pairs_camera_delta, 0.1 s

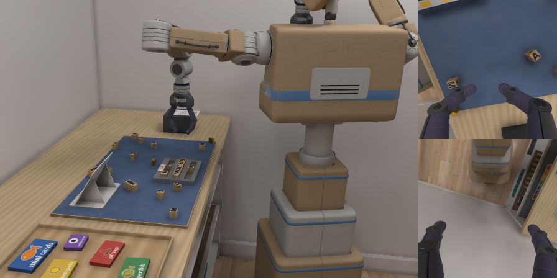R 369 -365 1813, -2 94 35, -99 2 -12, 126, tips 0 -74 146, 0 74 147. L -102 -34 1665, -2 94 35, -95 -12 27, 34, tips 0 26 146, 0 -25 146. Base. Camera 629, 2 -94 -35

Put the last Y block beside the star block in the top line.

R: position x=+0 y=+0 z=+0 | L: position x=-16 y=+6 z=-17 rotation rx=+0.0 ry=-3.9 rz=-1.5 grip=+1 thumb thumb_x=+0 thumb_y=+1 thumb_z=+0 index index_x=+0 index_y=+0 index_z=+0 | base forward=+0 left=+0 turn_left=+0.0
